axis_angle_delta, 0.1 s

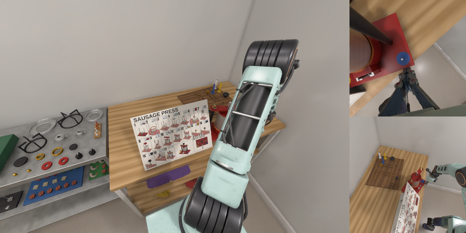R 288 -430 32, 11 -4 -99, -47 -88 -2, 0. Base. Camera -5 108 709, 67 -26 -70, -36 -93 0

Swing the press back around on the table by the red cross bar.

position: -0.1 -0.4 0.3; rotation: -0.58 -0.26 0.78 2.3
base: 0.0 0.0 0.0
